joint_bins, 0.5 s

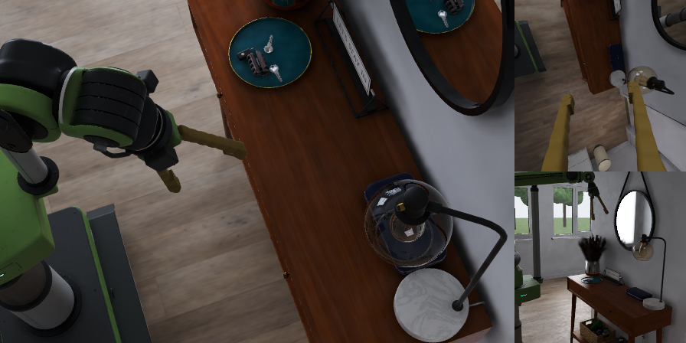R joints -60 -4 84 10 72 58, 322 546 656, 0 35 -94, 0 94 35, 96. Torso joints 342. Camera 818 521 1697, -40 8 -91, 32 94 -6

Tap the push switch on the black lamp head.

138 137 163 177 77 97 255 128
